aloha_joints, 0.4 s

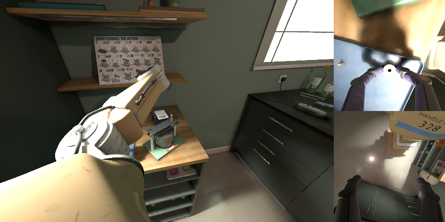R joints 169 19 -118 104 -84 71 68, 256 -202 425, 0 0 -100, 0 100 0, 126, tips 0 -74 146, 0 74 147. L joints 106 38 111 123 59 -6 -157, 83 557 20, 0 0 -100, 1 -100 0, 25, tips 0 22 145, 0 -20 146. Torso joints 535. Base. Head 61 31. Camera 61 81 568, 42 75 -52, 87 -49 0
[1.847, 0.669, 1.932, 2.148, 1.023, -0.099, -2.747, 0.20, 0.000, 0.022, 0.145, 0.000, -0.020, 0.146, 2.958, 0.333, -2.063, 1.808, -1.467, 1.239, 1.190, 1.00, 0.000, -0.074, 0.146, 0.000, 0.074, 0.147, 0.535, 0.000, 0.000, 0.000, 1.060, 0.543]

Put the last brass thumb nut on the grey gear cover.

[1.860, 0.660, 1.911, 2.157, 1.031, -0.087, -2.749, 0.07, 0.000, 0.009, 0.141, 0.000, -0.001, 0.139, 2.958, 0.333, -2.063, 1.808, -1.467, 1.239, 1.190, 1.00, 0.000, -0.074, 0.146, 0.000, 0.074, 0.147, 0.535, 0.000, 0.000, 0.000, 1.060, 0.540]
